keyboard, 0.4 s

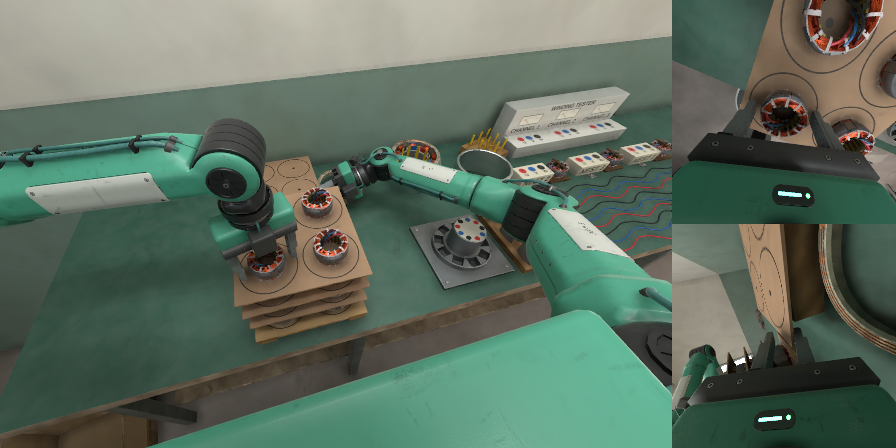R -54 543 550, -89 38 -25, 37 93 9, 28. L -118 397 249, 0 100 -1, 86 1 50, 80. Base. Head -16 50. Camera 613, 0 77 64, 100 0 0

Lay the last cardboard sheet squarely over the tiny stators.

R> a1 r16 k3 j10 x24 L> a3 r45
